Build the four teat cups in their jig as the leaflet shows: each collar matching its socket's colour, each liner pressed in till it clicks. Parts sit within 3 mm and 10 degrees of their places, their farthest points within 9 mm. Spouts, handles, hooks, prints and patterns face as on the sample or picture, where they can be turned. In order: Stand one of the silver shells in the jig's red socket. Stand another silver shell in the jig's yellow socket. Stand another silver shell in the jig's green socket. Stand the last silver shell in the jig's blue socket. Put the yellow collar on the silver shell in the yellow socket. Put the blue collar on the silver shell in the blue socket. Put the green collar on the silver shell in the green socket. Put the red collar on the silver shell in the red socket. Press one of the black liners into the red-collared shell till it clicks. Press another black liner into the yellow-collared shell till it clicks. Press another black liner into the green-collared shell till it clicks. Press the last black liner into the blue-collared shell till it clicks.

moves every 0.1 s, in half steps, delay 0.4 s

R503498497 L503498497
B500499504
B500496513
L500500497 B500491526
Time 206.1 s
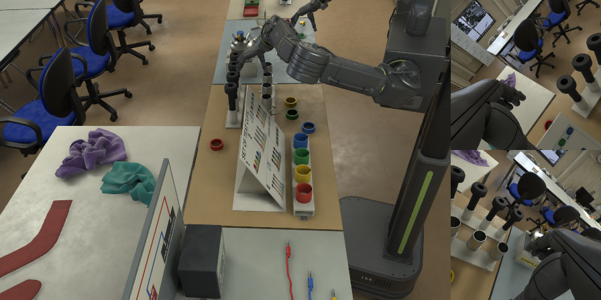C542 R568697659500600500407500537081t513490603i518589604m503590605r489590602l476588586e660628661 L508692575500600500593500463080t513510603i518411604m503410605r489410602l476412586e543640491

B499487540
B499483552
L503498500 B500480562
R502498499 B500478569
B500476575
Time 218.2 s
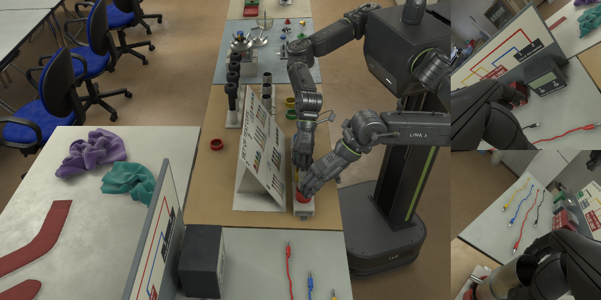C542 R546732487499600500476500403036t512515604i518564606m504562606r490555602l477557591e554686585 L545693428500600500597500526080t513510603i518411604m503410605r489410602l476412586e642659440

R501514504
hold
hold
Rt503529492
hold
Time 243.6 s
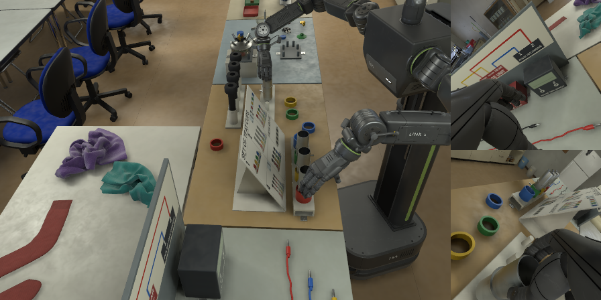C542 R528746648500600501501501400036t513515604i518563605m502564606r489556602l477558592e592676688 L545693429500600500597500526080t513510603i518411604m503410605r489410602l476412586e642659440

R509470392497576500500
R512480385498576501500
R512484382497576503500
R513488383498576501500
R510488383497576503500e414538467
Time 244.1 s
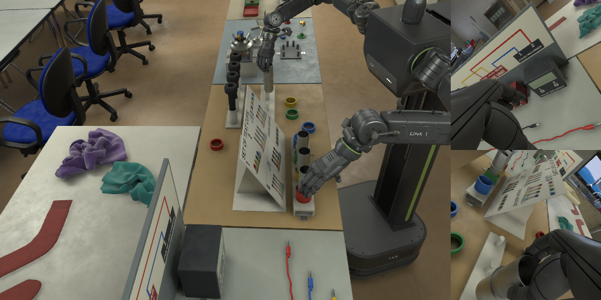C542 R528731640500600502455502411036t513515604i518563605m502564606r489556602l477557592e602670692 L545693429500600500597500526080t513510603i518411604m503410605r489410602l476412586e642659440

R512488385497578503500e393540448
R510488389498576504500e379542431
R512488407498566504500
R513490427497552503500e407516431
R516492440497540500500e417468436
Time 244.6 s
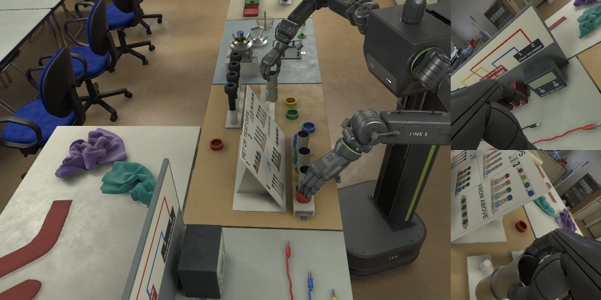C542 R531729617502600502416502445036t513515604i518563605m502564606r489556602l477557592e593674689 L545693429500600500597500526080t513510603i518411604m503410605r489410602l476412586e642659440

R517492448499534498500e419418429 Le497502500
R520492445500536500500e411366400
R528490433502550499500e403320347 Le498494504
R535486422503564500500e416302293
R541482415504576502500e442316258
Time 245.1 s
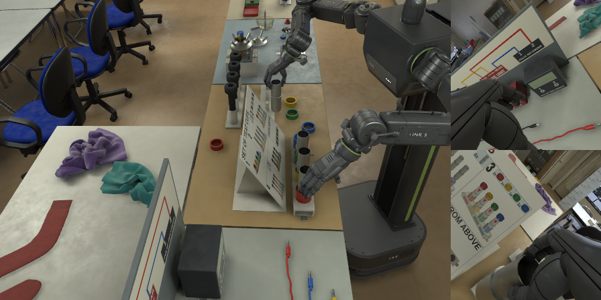C542 R533727598501600500401501486036t513515604i518563605m502564606r489556602l477557592e572679676 L545693428500600500597500526080t513510603i518411604m503410605r489410602l476412586e642659440

R546482411504580502500e476356256
R552484406504580502500e503400267
R557490402501578502500e521436289
R557498399500578500500e532464308
R555506403499572498500e535488334
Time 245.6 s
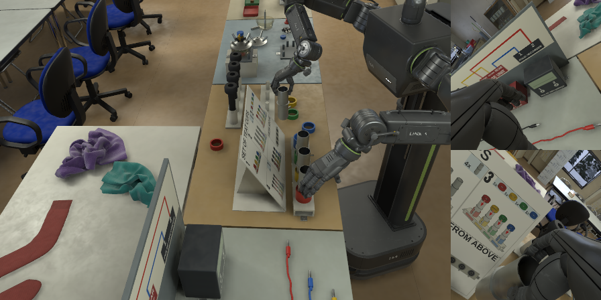C542 R538726582501600499402501521036t513515604i518563605m502564606r489556602l477557592e554647645 L545693429500600500597500526080t513510603i518411604m503410605r489410602l476412586e642658440

R547514418499562498500e532504368
R536514440497546500500e525512407
R522510467497528500500e515510446
hold
Rt502529491i498483496m502486496
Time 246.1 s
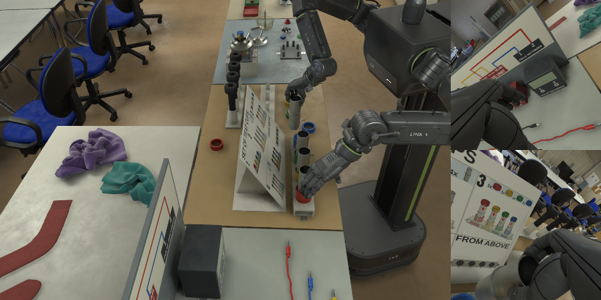C542 R548725563500600501428499569036t513515604i518563605m502564606r489556602l477557592e557632602 L545693428500600500597500526080t513510603i518411604m503410605r489410602l476412586e642658440

R503498503500500500500
hold
hold
R503504503502500499500
R502514506505500496500
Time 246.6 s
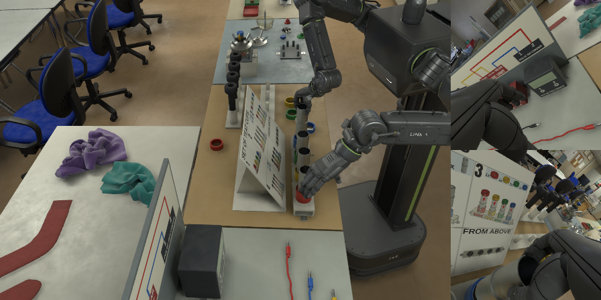C542 R553727554500600500444500583036t513515604i518563605m503564606r489556602l477557592e561633590 L545693428500600500597500526080t513510603i518411604m503410605r489410602l476412586e642658440

R501528507
R499540506
R501550504e481548487
R501556504e480556488
R503550503e481552492
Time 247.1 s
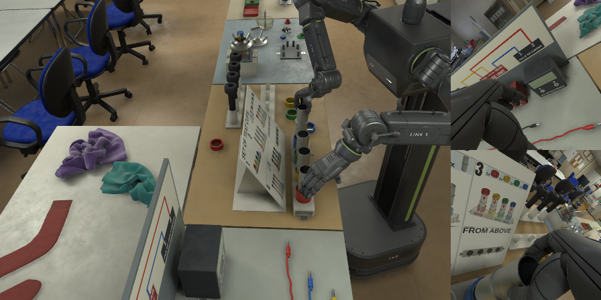C542 R553728554501600501444500583036t513515604i517563605m504564606r489556602l477557592e560634589 L545693428500600500597500526080t513510603i518411604m503410605r489410602l476412586e642658440

R503540503
R501526502500500500500
R503514503
R503506503
R503502503
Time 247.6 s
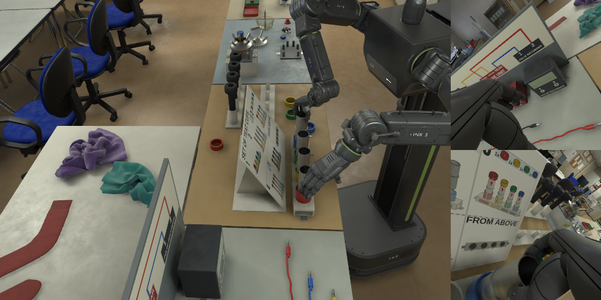C542 R553738555502600503444499583036t513515604i517563605m504564606r489556602l477557592e557643587 L545693428500600500597500526080t513510603i518411604m503410605r489410602l476412586e642658440

hold
hold
R501498502t501518496i500489498m500492498
R501492502500498500500t500503500i500498500m500498500
R501474502500488500500t500499500i500501500m500501500r500501500l500501500
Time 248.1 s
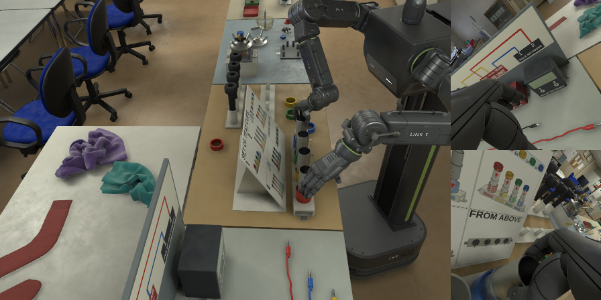C542 R553742555502600503444499583036t513515604i517563605m504564606r489556602l477557592e556646586 L545693428500600500597500526080t513510603i518411604m503410605r489410602l476412586e642658440

R502452509500478500500t500499500i500502500m500502500r500502500l500502500
R505442537498462501500t500499500i500502500m500502500r500503500l500503500
R507450569498452501500t500498500i500503500m500502500r500503500l500503500e516420557
R501486600498444501500t499493499i500507499m500506499r500511500l500511500e511436564
R493526614500440500500t499490500i500511500m500511499r500514501l500515500e488478574
R481558616499440498500t499486500i500515500m500514499r500517501l500516498e458530604
R473576612499440498500t500485499i500515499m500516499r500517500l501514496e444570624
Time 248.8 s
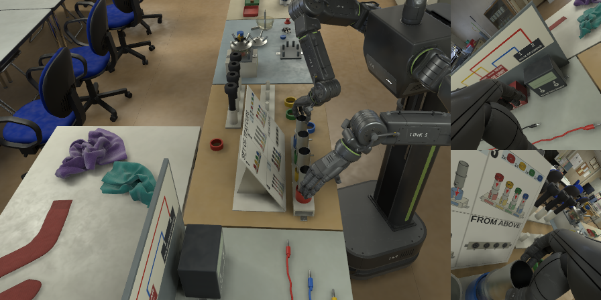C542 R553736556502600503436499577041t514512605i518566606m503566606r489558602l477559592e557641590 L545693428500600500597500526080t513510603i518411604m503410605r489410602l476412586e642658440

R471584609499440498500i500510499r500514499l500511495e442608669
R473586610497438500500t500494500i500504500m500506500r500509499e464642718
R480584615498440501500e503660756
R488578621497440503500e558650773
R498568631498440504500e614626766
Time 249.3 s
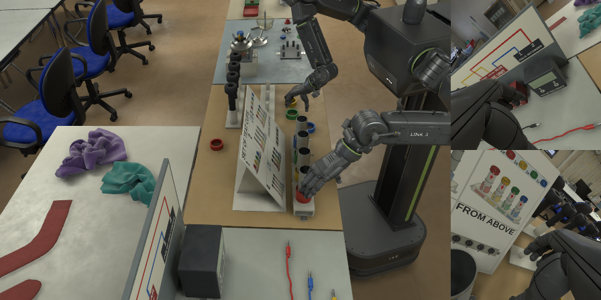C542 R550740577501600502410500544072t513497605i518583605m503581606r489578603l477578591e553638608 L545693428500600500597500526080t513510603i518411604m503410605r489410602l476412586e642658440

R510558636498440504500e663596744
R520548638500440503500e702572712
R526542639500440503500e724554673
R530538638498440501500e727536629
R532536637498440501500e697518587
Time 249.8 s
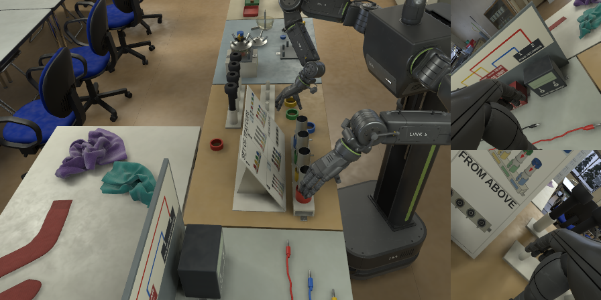C542 R546758602501600500400501498081t513492604i518586605m503587605r489587602l476585587e562669666 L545693429500600500597500526080t513510603i518411604m503410605r489410602l476412586e642658440

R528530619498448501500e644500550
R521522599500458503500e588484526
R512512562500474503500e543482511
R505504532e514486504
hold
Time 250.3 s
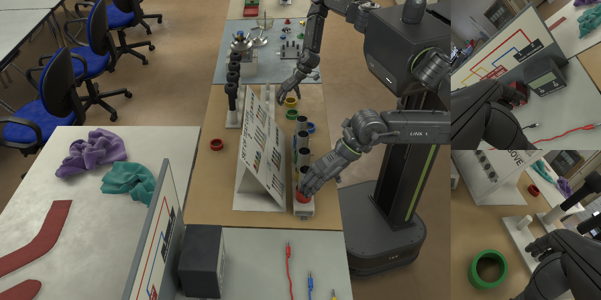C542 R551766626502600500408501460081t513492604i518586605m503587605r489587602l476585587e598677690 L545693429500600500597500526080t513510603i518411604m503410605r489410602l476412586e642658440

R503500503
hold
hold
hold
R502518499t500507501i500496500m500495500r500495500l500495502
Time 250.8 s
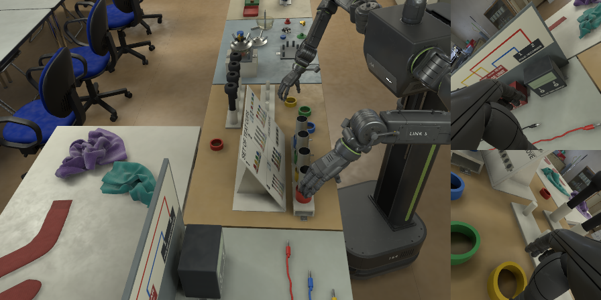C542 R554769639500600500417500444081t513492604i518586605m503587605r489587602l476585587e609674693 L545693429500600500597500526080t513510603i518411604m503410605r489410602l476412586e642658440

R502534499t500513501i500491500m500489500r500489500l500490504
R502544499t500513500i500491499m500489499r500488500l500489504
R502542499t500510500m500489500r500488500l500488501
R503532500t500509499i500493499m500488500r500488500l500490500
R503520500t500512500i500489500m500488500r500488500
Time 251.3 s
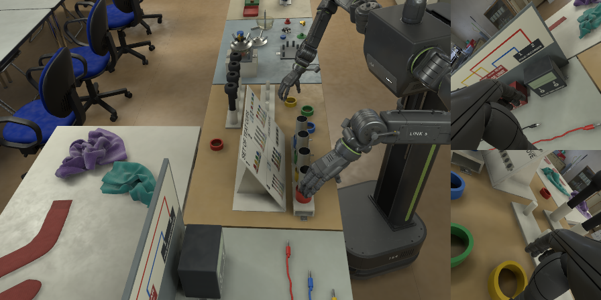C542 R554770639500600500417500444080t513493604i517584606m503586605r489586602l477584588e608674693 L545693429500600500597500526080t513510603i518411604m503410605r489410602l476412586e642658440

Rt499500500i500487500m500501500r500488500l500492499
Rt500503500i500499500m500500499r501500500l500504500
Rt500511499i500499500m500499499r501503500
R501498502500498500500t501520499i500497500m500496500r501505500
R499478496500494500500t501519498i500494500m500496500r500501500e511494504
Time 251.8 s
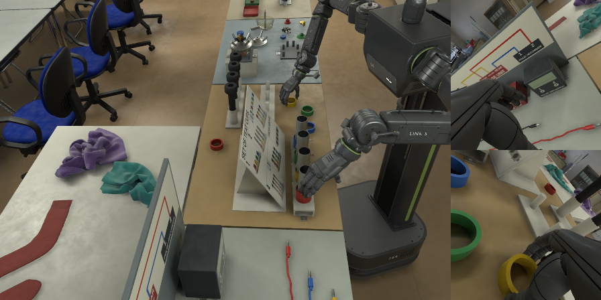C542 R554777639500600500417500444052t513507605i517571605m503571605r489566602l477564592e602677692 L545693429500600500597500526080t513510603i518411604m503410605r489410602l476412586e642658440

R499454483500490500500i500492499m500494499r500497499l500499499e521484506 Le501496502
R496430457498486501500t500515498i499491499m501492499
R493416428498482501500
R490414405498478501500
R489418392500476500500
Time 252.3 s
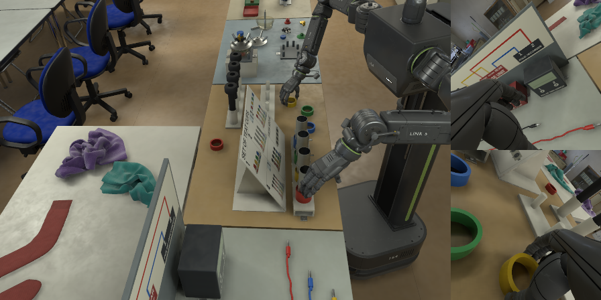C542 R554777639500600500418500443050t513509605i518572605m503573605r490568603l477568592e602677692 L545693429500600500597500526080t513510603i518411604m503410605r489410602l476412586e642658440

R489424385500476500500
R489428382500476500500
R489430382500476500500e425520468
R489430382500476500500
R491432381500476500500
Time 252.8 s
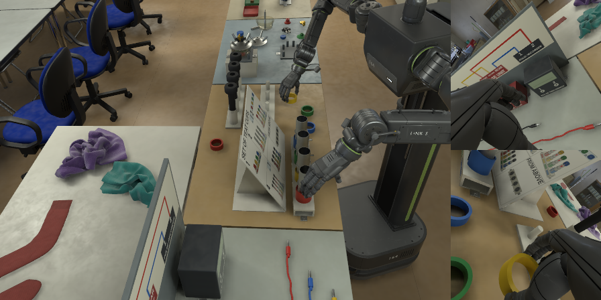C542 R552762625500600500425500433050t513508605i518571605m503572605r489566602l477566591e602674692 L545693429500600500597500526080t513510603i518411604m503410605r489410602l476412586e642657440

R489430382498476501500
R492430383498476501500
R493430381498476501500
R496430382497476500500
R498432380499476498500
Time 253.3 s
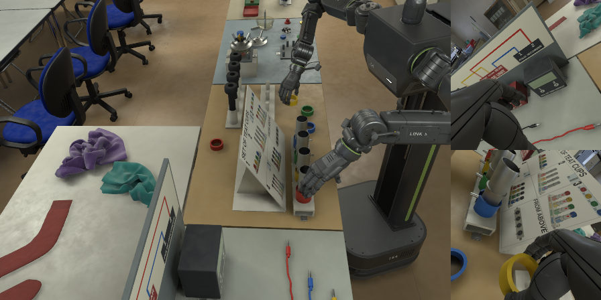C542 R549746598500600501439501421050t513508605i518571605m503572605r489566602l477566591e582678683 L545693429500600500597500526080t513510603i518411604m503410605r489410602l476412586e642658440

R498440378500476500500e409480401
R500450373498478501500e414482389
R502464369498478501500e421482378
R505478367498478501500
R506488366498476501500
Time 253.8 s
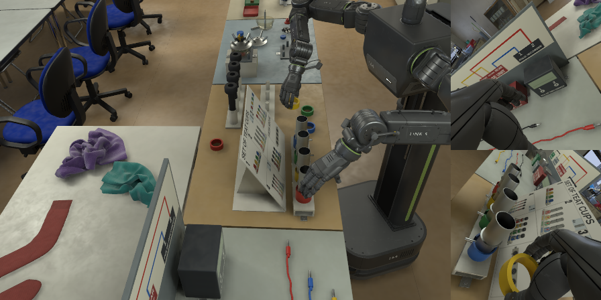C542 R547734576500600500452500412050t513508605i518571605m503572605r489566602l477566591e567677671 L545693429500600500597500526080t513510603i518411604m503410605r489410602l476412586e642658440

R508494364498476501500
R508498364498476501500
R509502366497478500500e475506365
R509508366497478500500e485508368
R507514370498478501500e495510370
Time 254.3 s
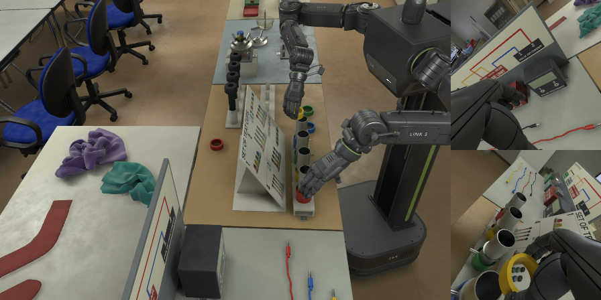C542 R547727549500600501467501406050t513508605i518571605m503572605r489566602l477566591e551674646 L545693428500600500597500526080t513510603i518411604m503410605r489410602l476412586e642658440

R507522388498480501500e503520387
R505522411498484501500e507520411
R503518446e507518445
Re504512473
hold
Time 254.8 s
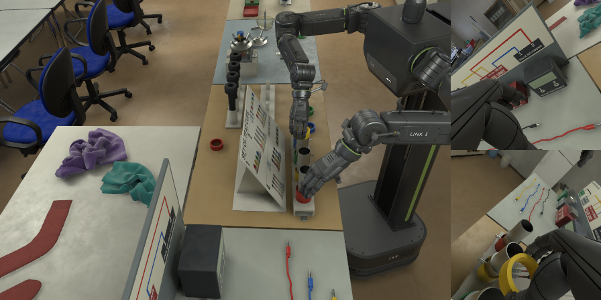C542 R549728519501600501485501401050t513508605i518571605m503572605r489566602l477567591e545676614 L545693428500600500597500526080t513510603i518411604m503410605r489410602l476412586e642658440

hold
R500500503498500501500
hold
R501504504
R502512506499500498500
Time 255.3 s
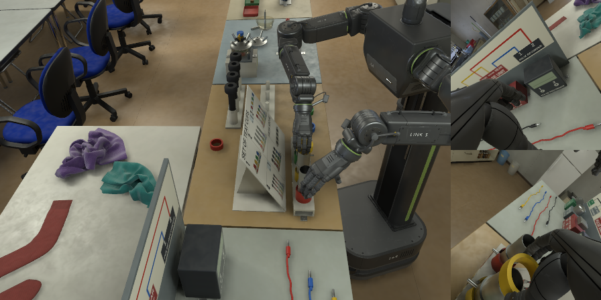C542 R549731509500600501490501400050t513508605i518571605m503572605r489566602l477567591e546678607 L545693428500600500597500526080t513510603i518411604m503410605r489410602l476412586e642658440

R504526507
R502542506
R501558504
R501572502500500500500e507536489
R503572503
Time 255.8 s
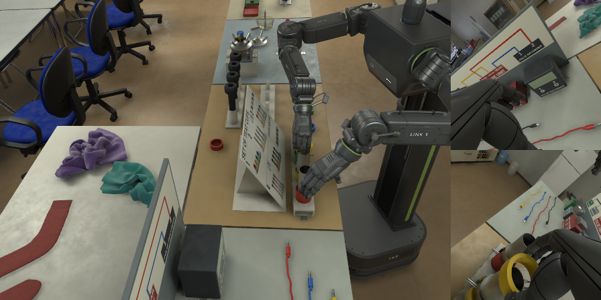C542 R549732509500600500490500400050t513508605i518571605m503572605r489566602l477567591e546678607 L545693428500600500597500526080t513510603i518411604m503410605r489410602l476412586e642658440

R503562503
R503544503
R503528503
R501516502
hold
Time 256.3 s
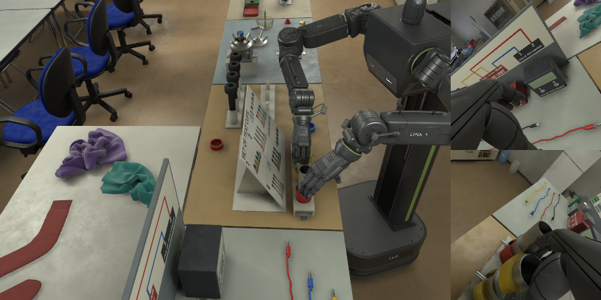C542 R549746510501600500490500400050t513508605i518571605m504571605r489566602l477567591e547686606 L545693428500600500597500526080t513510603i518411604m503410605r489410602l476412586e642658440

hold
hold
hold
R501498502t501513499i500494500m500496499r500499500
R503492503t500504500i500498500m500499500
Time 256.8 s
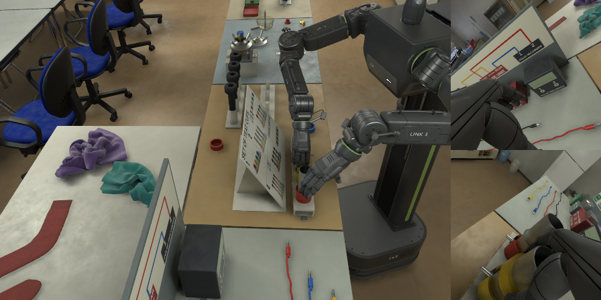C542 R549749510501600500490500400050t513508604i518570605m504571605r489566602l477567591e548688606 L545693428500600500597500526080t513510603i518411604m503410605r489410602l476412586e642658440

R503474503t500499500i500501500m500501500r500501500
R503448503t500499500i500501500m500501500r500502500l500502500
R505414506t500499500i500502500m500502500r500503500l500503500
R514394517t500498500i500503500m500503500r500503500l500504500e488440517
R540406542t500494500i500506500m500505500r500507500l500507500e488440539
R567440569t500490500i500510500m500510500r500514500l500511498e491462559
R583480592t499488499i500511500m500512500r500516500l500512496e495490573
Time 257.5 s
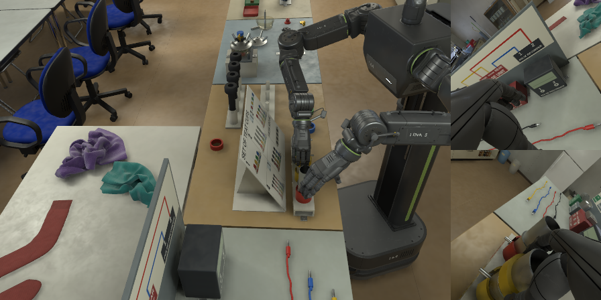C542 R549745510501600500490500400054t513506604i518572605m503573605r489567602l477568591e547685607 L545693428500600500597500526080t513510603i518411604m503410605r489410602l476412586e642658440

R590512604i500507500m500508500r500512500l500508497e501512580
R587538607i500504500l500507497e505526581
R581554609e512540581
R570566611502498499500
R558574612
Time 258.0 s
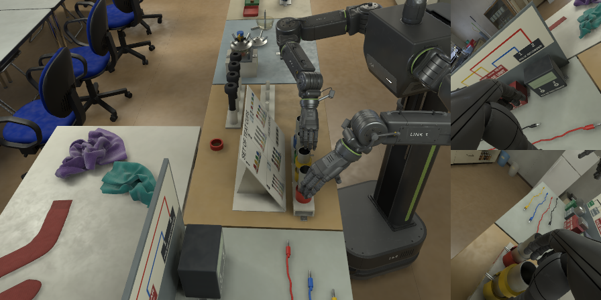C542 R557731518500600500490500401074t513496604i518583605m503583605r489581602l477579590e545678615 L545693428500600500597500526080t513510603i518411604m503410605r489410602l476412586e642658440

R544576617
R532578618
R522576622
R514574625e561514618
R503568627e567496616
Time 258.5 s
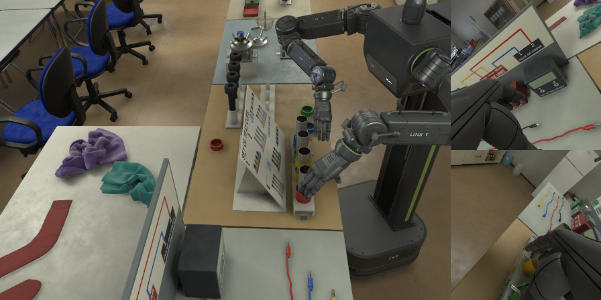C542 R572741540500600499490499400081t512492604i518587605m503586605r489587602l477586587e548685633 L545693428500600500597500526080t513510603i518411604m503410605r489410602l476412586e642658440

R489562628e571480612
R473556628e571466602
R459552624e565460586
R457548605e548462562
R461540581e530470537
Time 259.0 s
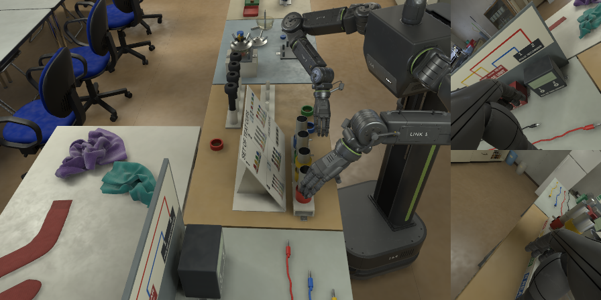C542 R577757564500600500491500400081t512492604i518587605m503586605r489587602l477586587e559691657 L545693428500600500597500526080t513510603i518411604m503410605r489410602l476412586e642658440

R474526550501502502500e515482519
hold
hold
hold
hold
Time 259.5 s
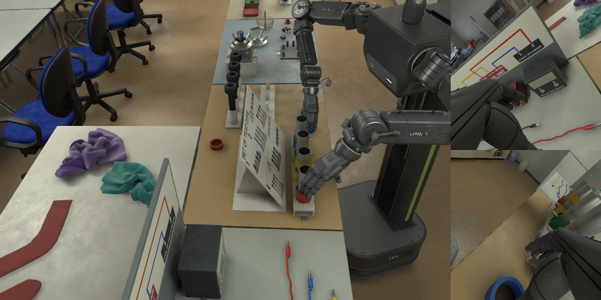C542 R570768587501600500491500400081t512492604i518587605m503586605r489587602l477586587e572685674 L545693429500600500597500526080t513510603i518411604m503410605r489410602l476412586e642658440

R503518500t500509501i499495500m500494500r500494500l500496502
R502536499t500514501i499490500m500489500r500489500l500492504
R502548499498498501500t500514501i500489500m500488500r500488500l500491504
R502544499t500512500i500489500m500488500r500488500l500492503
R501532502t500512500i500488500m500488500r500488500l500490502
R501518502t500500499i500489500m500495500r500488500l500488501
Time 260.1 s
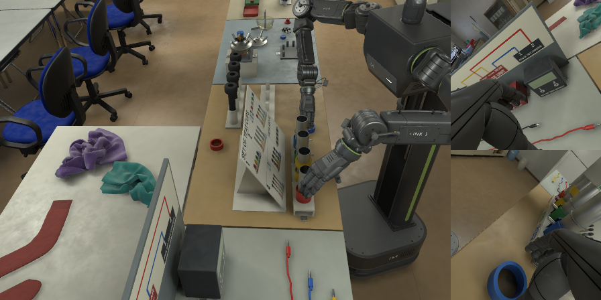C542 R568770590500600500490500400079t512494604i518585605m503585605r489586602l477586587e572684675 L545693428500600500597500526080t513510603i518411604m503410605r489410602l476412586e642658440

R503510503t501505500i500501500m500500499r500498500l500496500
Rt501512499i500499500m500500499
Rt501520499i500497500m500499500
R501498502i500494500m500496500
R499476498i500491500m500494500l500499500
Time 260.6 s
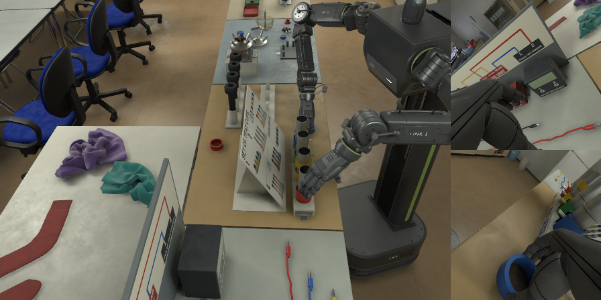C542 R568777590500600499491499400052t512506605i517571606m503571605r489566602l477569592e571689673 L545693428500600500597500526080t513510603i518411604m503410605r489410602l476412586e642658440

R498450494t501514498m500492499r500499500
R492414484
R486388473
R479372465
R476368458
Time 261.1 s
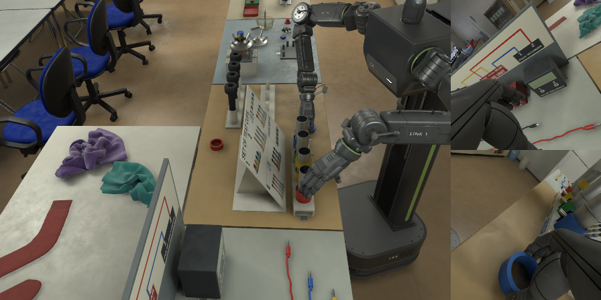C542 R568777590500600500491500400051t513510605i518574606m503574605r489568602l477570592e572689673 L545693429500600500597500526080t513510603i518411604m503410605r489410602l476412586e642658440

R475368453e475432482
R473372447
R473376439
R472388428
R471414408
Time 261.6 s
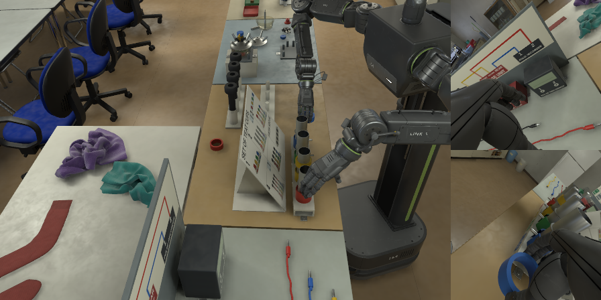C542 R564756585499600500491500400051t513509604i518573606m503573605r489567602l477569592e570678674 L545693429500600500597500526080t513510603i518411604m503410605r489410602l476412586e642658440

R470446393500500500500
R474480395e434480391
R479504411
R487512443
Rt499515498m501494499
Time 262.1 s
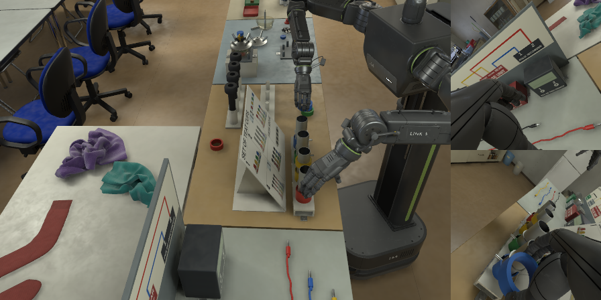C542 R558732571500600500491500400051t513509604i518573606m503573605r489567602l477569592e562665665 L545693429500600500597500526080t513510603i518411604m503410605r489410602l476412586e642658440

hold
hold
hold
hold
hold
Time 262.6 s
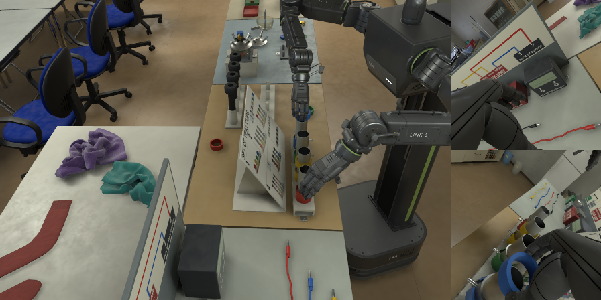C542 R554731555500600500491500400051t512509604i518573606m504573605r489567602l477569592e552663649 L545693428500600500597500526080t513510603i518411604m503410605r489410602l476412586e642658440

hold
R501500504t502515499m500493500
hold
R501500504
hold
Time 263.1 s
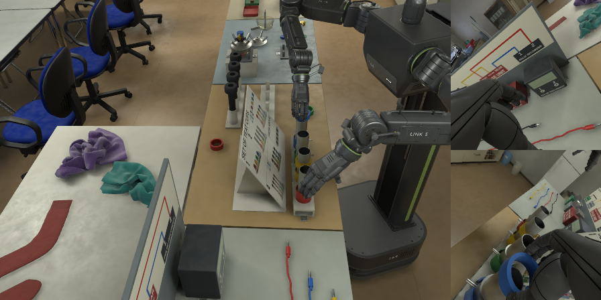C542 R554731555500600500491500400051t512509604i518573606m504573605r489567602l477569592e552664649 L545693428500600500597500526080t513510603i518411604m503410605r489410602l476412586e642658440

hold
R503506503500500503500
R501516504
R502534506501500504500
R501552504
R503566503
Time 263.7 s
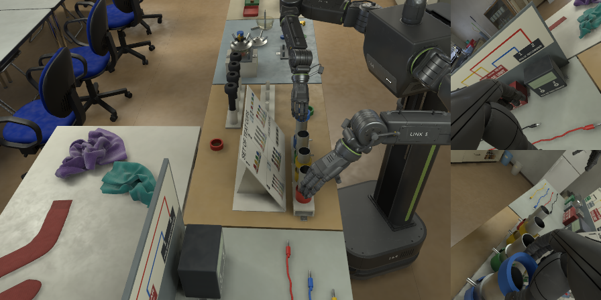C542 R553731555500600500491500400051t513509605i518573606m504573606r489567602l477569592e552664649 L545693428500600500597500526080t513510603i518411604m503410605r489410602l476412586e642658440

R501574502
R503568503
R503554503
R504536502
R503522503
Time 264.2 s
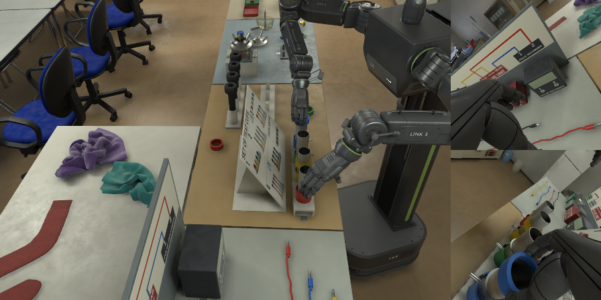C542 R553738555498600500491500400051t513509605i518573606m504573606r489567602l477569592e552668648 L545693428500600500597500526080t513510603i518411604m503410605r489410602l476412586e642658440

hold
R501504502
hold
hold
R501500502t500512499i500494500m500496500
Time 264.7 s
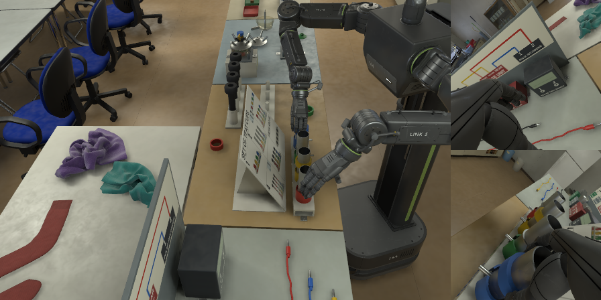C542 R553749555498600501491500400051t513509605i518573606m504573606r489567602l477569592e551676647 L545693428500600500597500526080t513510603i518411604m503410605r489410602l476412586e642658440

R501494502t500504500i500498500m500499500
R503474503t500499500i500501500m500501500r500501500l500501500e498474501
R501450504t500499500i500501500m500501500r500502500l500502500
R503414510499500498500t500498500i500502500m500502500r500503500l500503500
R505392522t500498500i500503500m500503500r500503500l500503500
R511404558t500493500i500506500m500505500r500507500l500507499
R516438598t500488500i500510500m500510500r500515500l500512496
